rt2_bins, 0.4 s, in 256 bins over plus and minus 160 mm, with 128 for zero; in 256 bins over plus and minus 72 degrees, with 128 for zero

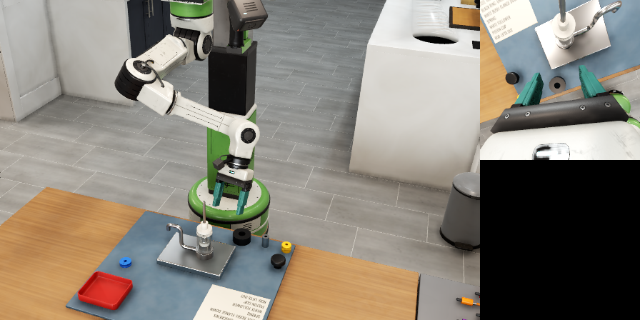R 726 276 153, 38 -7 -92, -20 -98 -1, 71. Base. Camera 1951 705 1078, -82 -27 -51, -32 95 2

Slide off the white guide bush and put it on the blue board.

0 182 101 123 128 125 139 62 128 128 128
